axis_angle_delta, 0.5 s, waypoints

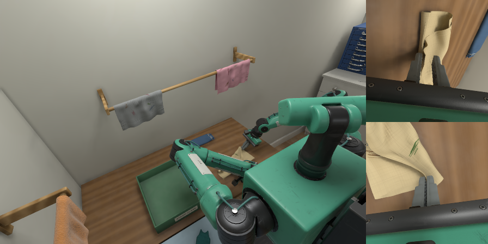R 537 -233 809, 24 43 -87, 96 -1 27, 2. L 423 -52 814, 71 -1 -70, 70 1 71, 19. Base. Camera -105 431 1730, 74 -30 -60, -46 -88 -13

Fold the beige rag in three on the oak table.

right position: 0.0 0.0 0.0; rotation: -0.67 -0.73 -0.13 0.1; gripper: 0.3
left position: 0.5 0.1 -0.6
base: 0.0 0.0 0.0
